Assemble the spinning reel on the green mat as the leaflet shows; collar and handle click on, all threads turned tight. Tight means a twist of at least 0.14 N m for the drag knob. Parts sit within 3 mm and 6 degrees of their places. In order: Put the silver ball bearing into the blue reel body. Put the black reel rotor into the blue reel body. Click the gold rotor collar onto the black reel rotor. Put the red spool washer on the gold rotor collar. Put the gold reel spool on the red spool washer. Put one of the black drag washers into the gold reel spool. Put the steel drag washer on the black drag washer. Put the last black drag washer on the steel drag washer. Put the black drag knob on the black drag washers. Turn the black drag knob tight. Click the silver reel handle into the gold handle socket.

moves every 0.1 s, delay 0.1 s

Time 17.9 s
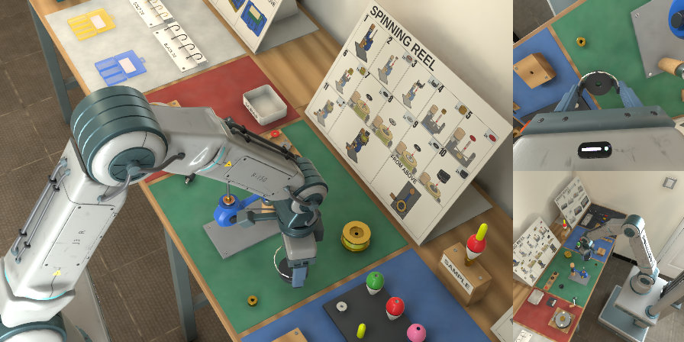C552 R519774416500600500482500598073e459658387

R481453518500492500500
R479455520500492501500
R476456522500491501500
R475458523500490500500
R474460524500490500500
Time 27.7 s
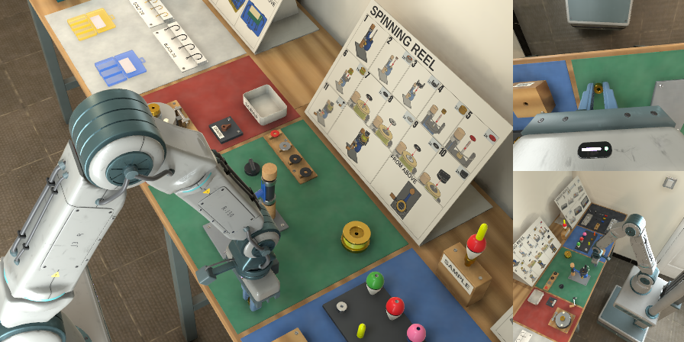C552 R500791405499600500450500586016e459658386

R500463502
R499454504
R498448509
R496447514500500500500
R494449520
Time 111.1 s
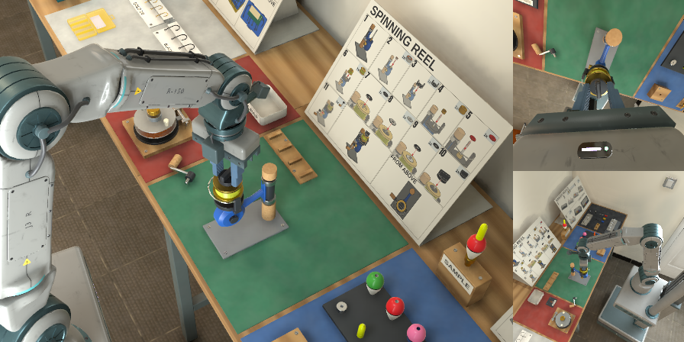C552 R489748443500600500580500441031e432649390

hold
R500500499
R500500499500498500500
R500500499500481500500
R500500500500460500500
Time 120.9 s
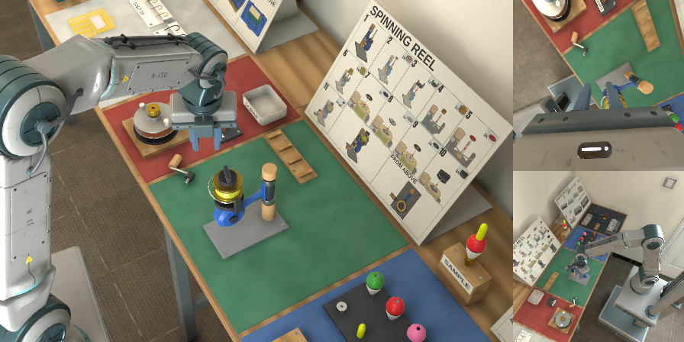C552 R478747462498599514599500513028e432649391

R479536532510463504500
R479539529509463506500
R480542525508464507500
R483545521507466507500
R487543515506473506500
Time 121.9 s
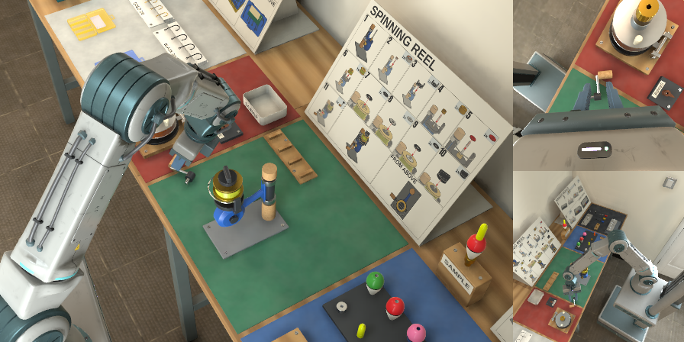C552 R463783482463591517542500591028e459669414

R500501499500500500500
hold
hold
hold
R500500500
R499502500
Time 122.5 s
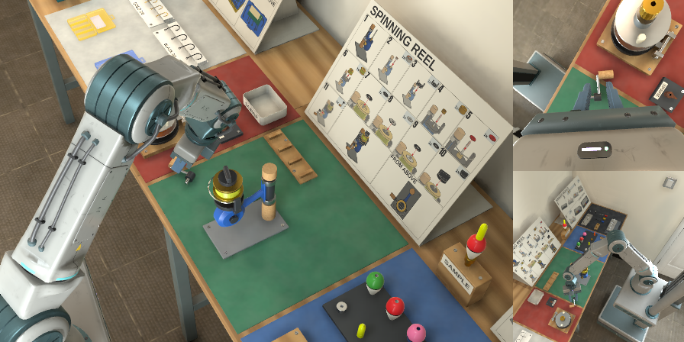C552 R463784482463591517541500591028e460670414

R498504500500499500500
R498505500
R500505501
R500506500
R500506500
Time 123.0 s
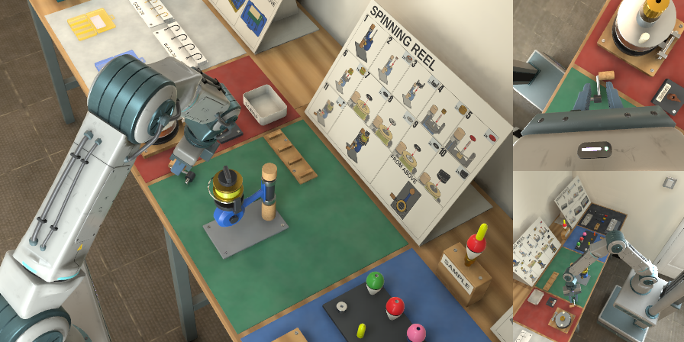C552 R462787482463591517540500591028e460671416

R500505500
R500505500
R500505499
R500506499
R500505500
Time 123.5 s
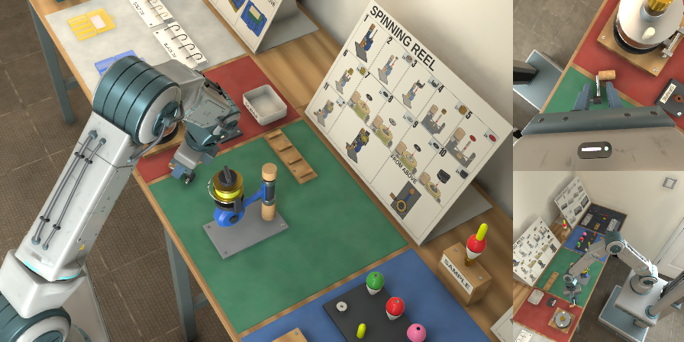C552 R462790482463591517540500591028e462673417

R500505500
R500505500
R500506500
R500506500
R500505500
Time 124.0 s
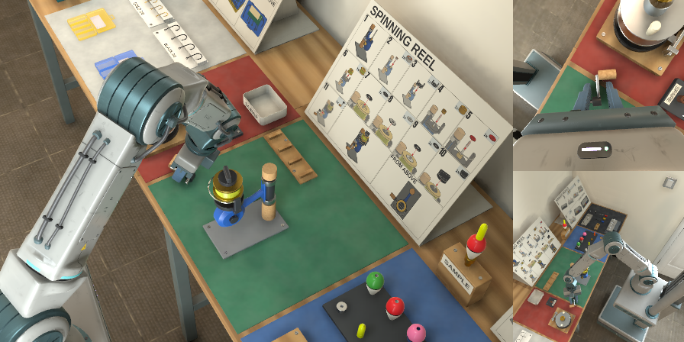C552 R462792482463591517540500591028e462674417

R500500500
hold
hold
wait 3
R500499499
R500499499500500500472
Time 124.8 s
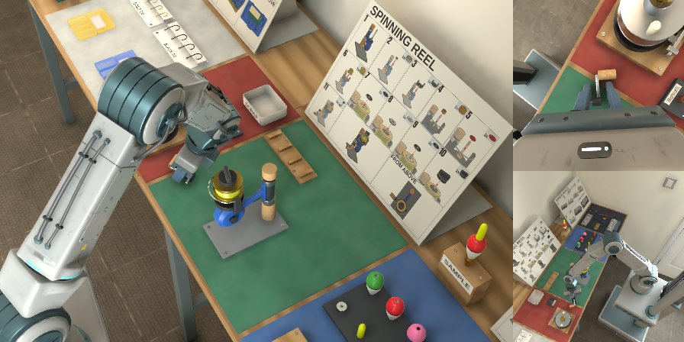C552 R462792482463591517540500591028e462674417

hold
hold
hold
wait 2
R500489500
R500477500
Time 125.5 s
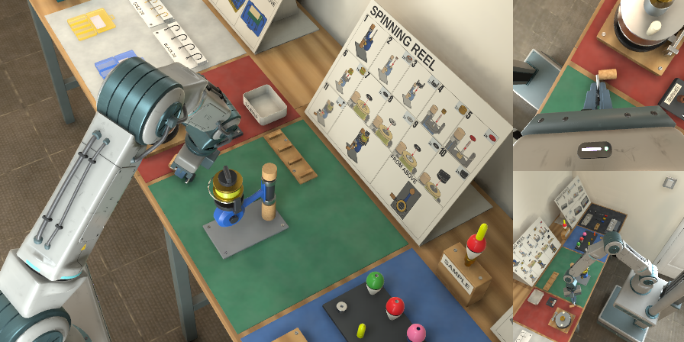C552 R462792482463591517540500591004e462673417

R500463499
R500455500
R501455500
R500461500
R500472500
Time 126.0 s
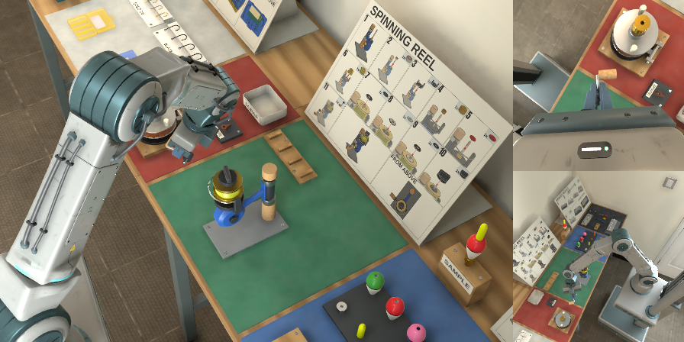C552 R462774482463591517541499591004e455665411

R500481500
R500491500
hold
hold
B499500500
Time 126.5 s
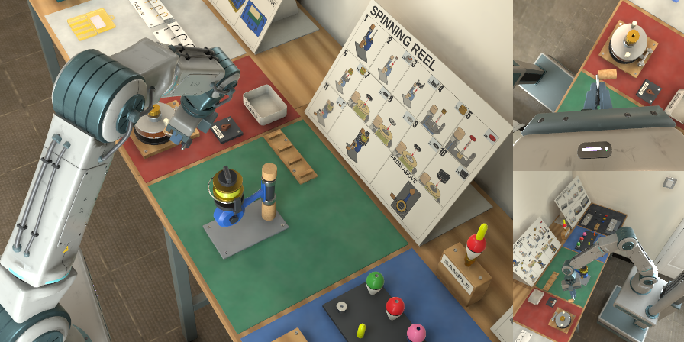C552 R462765482463591517541500591004e452661408

B491500500
B477500500
B461500499
B450500498
B444500498
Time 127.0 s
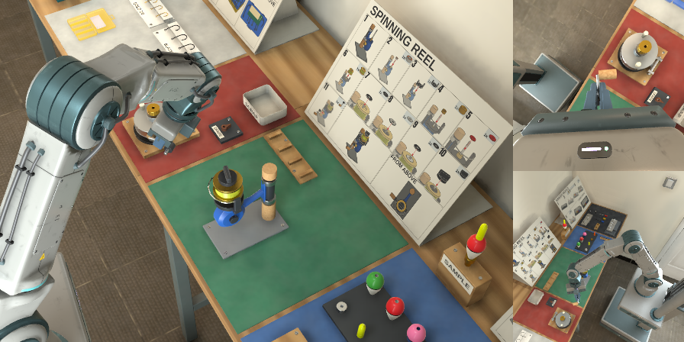C552 R449765477463591516540500592004e439662402

B446500498
B453500498
B466500498
B482500499
hold
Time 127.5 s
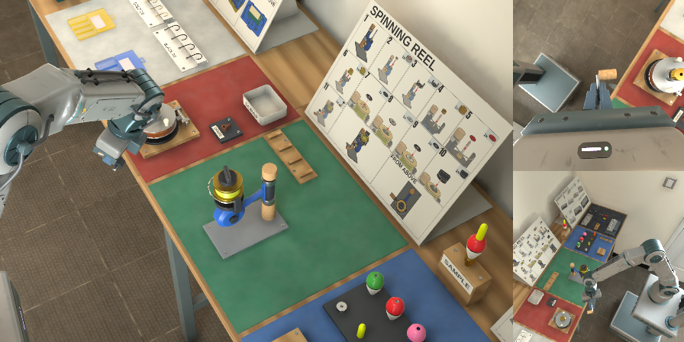C552 R429765468463591517541500591004e419661394

hold
hold
hold
hold
hold
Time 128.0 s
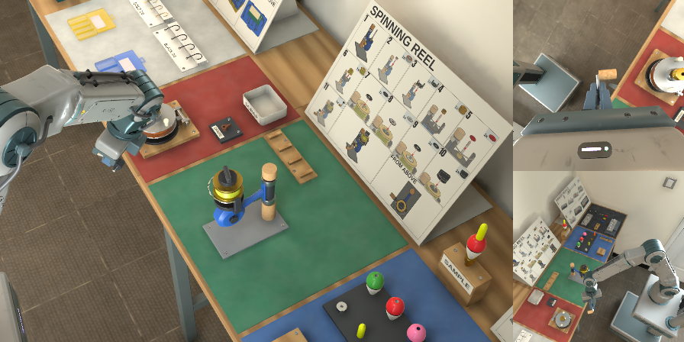C552 R430765468463591517541500591004e420662394

hold
hold
hold
R510504497498496494500
R520509494495492487500
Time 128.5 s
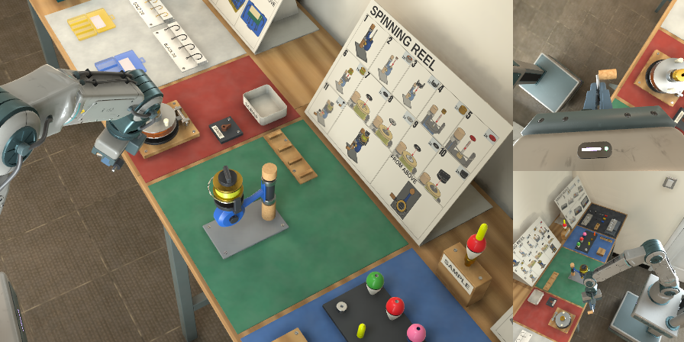C552 R430765468463592516540500592004e420662394

R528514492492487479500
R534515491492483472500
R536513492493481468500
R535511493495480466500
R534510494497480465500
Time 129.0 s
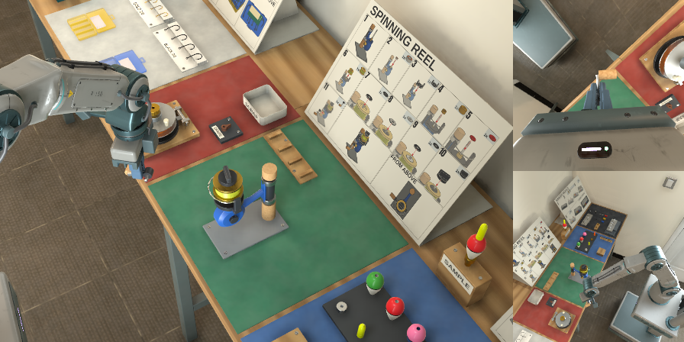C552 R446772464505600500514500599004e413662400

R532508496499480465500
R528506498502482469500
R522504499503485474500
R519504499504487478500
R515503499503489483500
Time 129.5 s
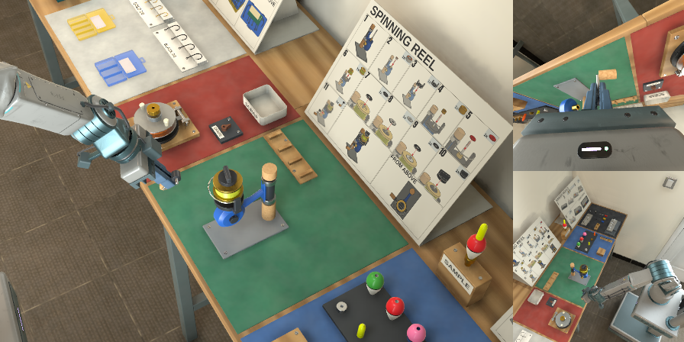C552 R462776463557581512480500598004e391663410

R510502500503492488500e456517525
R508501499503495490500e454523526
R507505494501496492500e485512513
R507503497501496492500e527493492
R510498501504495492500e541487485
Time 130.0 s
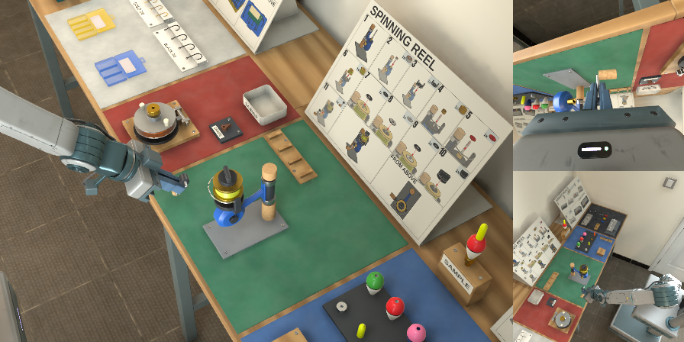C552 R465778461568571520470502595004e377670419

R508497503504494492500e530493490
R505501502503493492500e523499497
R511504499504493490500e530503498
R515505498506492488500e548506495
R515506498507491487500e560510491
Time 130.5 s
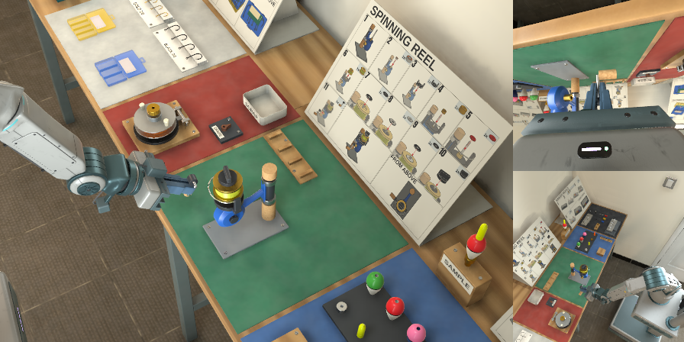C552 R471778462576557533460501592004e394667415

R513505498507491488500e556512491
R511505497505493491500e545514493
R507503498503496495500e527509496
hold
hold
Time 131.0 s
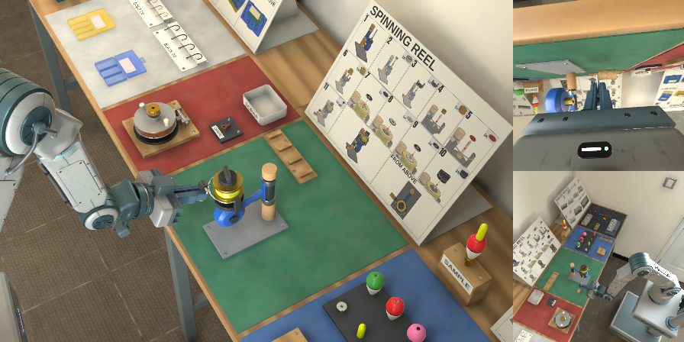C552 R477781461579541546450500587004e419673411

R499500500
R500500500
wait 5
R502500500
R504500501
R506500501
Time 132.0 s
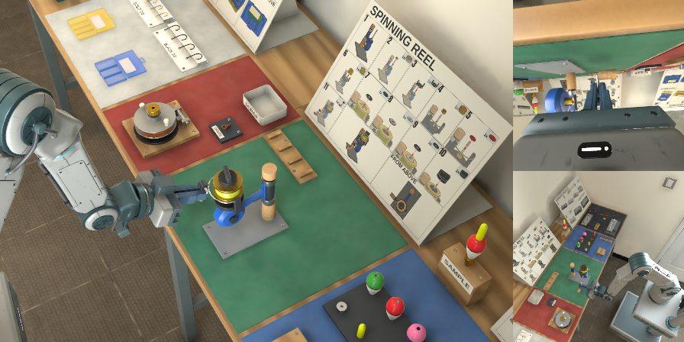C552 R477781461579541546450500587004e419673411

R506500501
R506500500
R506500500
R505500498
R503500496
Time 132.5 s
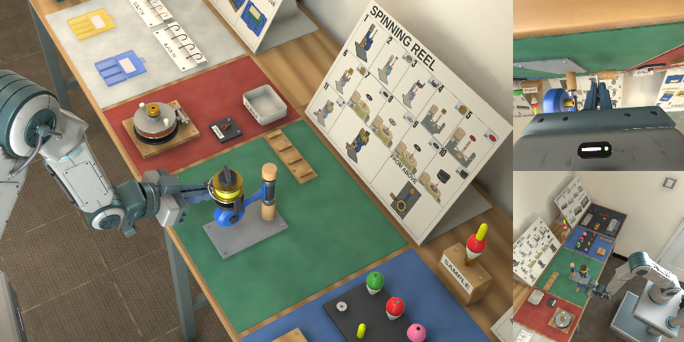C552 R480781461579541546450500587004e421673411

R502500494
R503499494
R503499495
R503500495
R503500495
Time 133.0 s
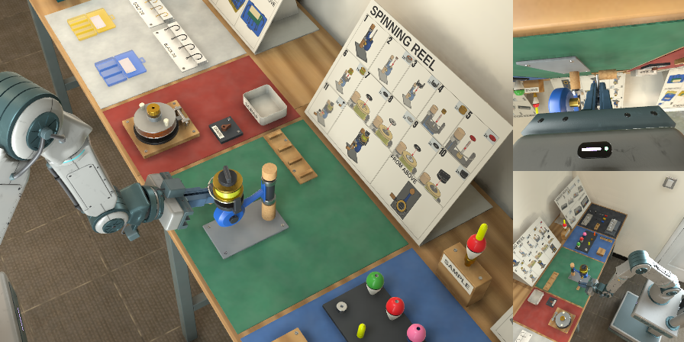C552 R481781459579541546450500587004e422673410

R503500494
R503500495
R503500495
R503500495
R503499494
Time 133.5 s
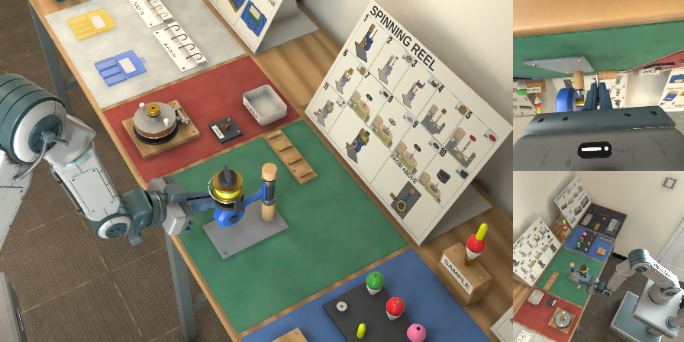C552 R483781456579541546450500587004e424673408

R503499495
R504499494500500499500
R503500495
R503500494
R503500494
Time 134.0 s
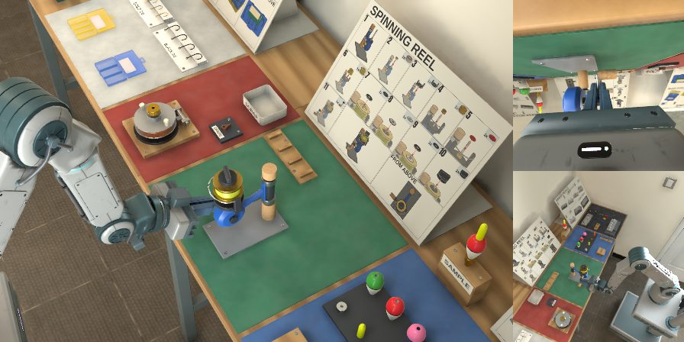C552 R484781454579541546450501586004e425673406

R504500493
R505500491
R506500490
R506500490
R505500490
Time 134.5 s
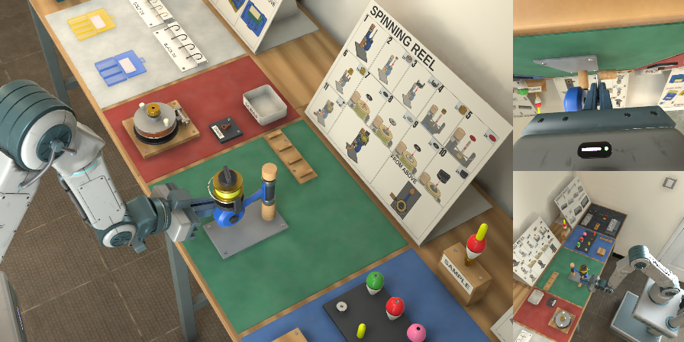C552 R485781453578540548448500585004e427672404

R505499490
hold
R505499491500503500500e506500494
R504500493e507501494
R502500496e506501496
R501500499e504501498
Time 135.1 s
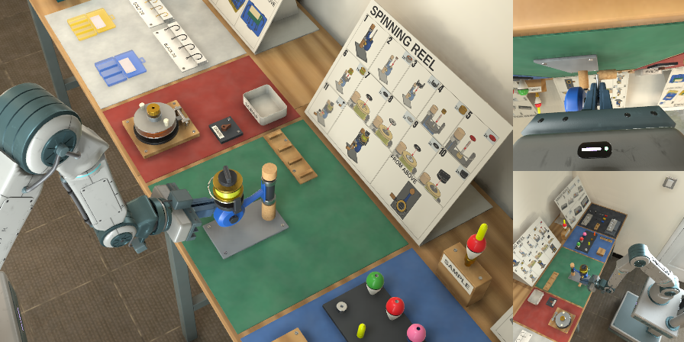C552 R485781453578540547448500586004e430673403

R500500501e504501499
R500500502e502501499
R500500501500500500500e500501500
R500500502
hold
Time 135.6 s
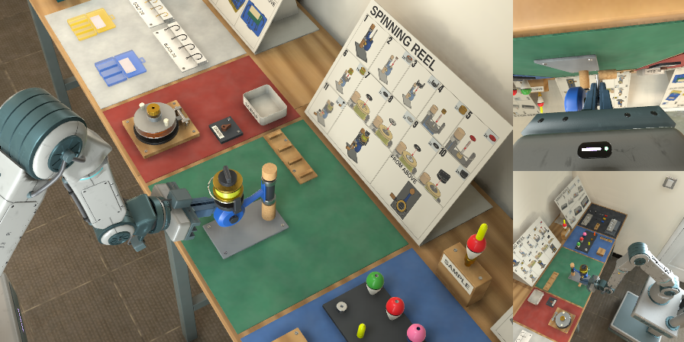C552 R485781453579540546450500587004e431673402

R499500502
R499500503e503501499
R498500504e505501497
hold
hold
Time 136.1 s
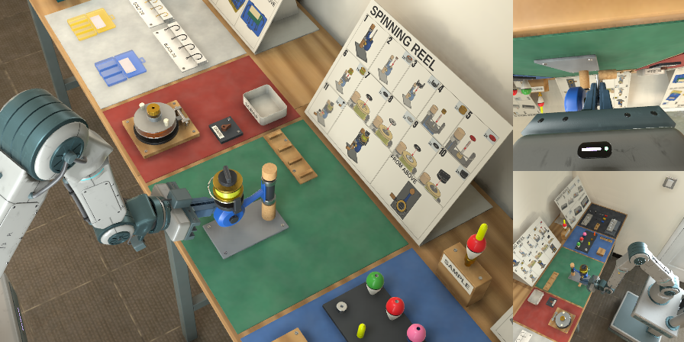C552 R485781453579541545450500587004e432673402

R499500503500499500510
R499500502500499500509e505501495
R499500501
R500500497
R494497495e503497493
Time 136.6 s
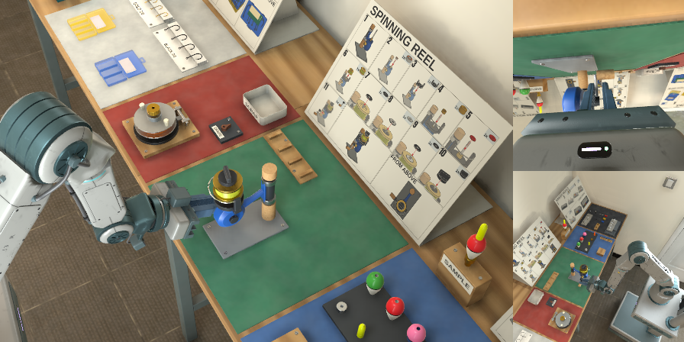C552 R484781454579541546450500586013e433674400

R488492492e503494487
R482485493e501489482
R478479498e495485481
R475472505e483480485
R475468510
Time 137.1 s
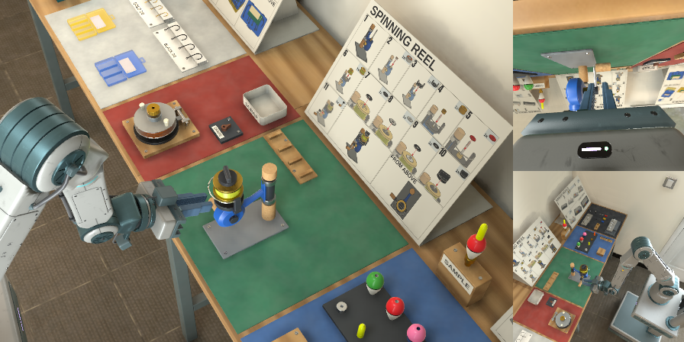C552 R477775451579541546450500586013e433669394

R478469512
R483475511
R488482509
R492489506
R496495503
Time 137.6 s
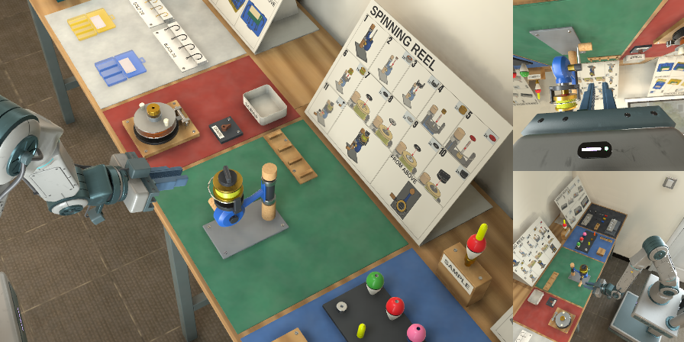C552 R467761456579540546450500586013e420660389

R499498501
hold
hold
hold
hold
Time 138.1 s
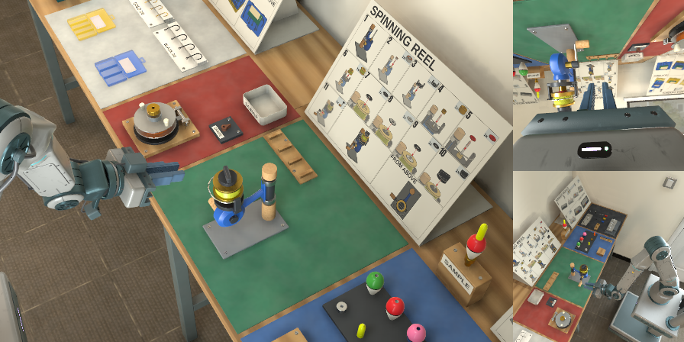C552 R466760457579541546450500586013e419659388

hold
hold
hold
hold
hold
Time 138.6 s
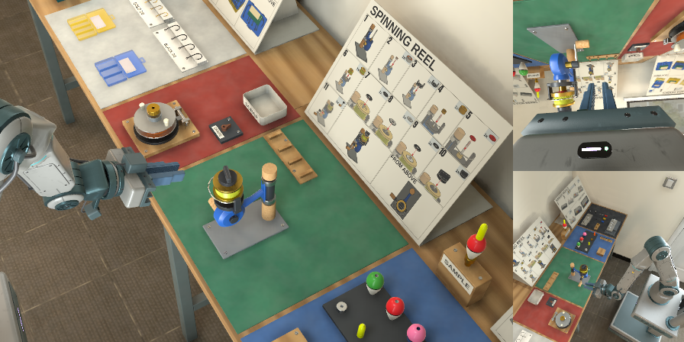C552 R466760457579540546450500586013e419659388

done
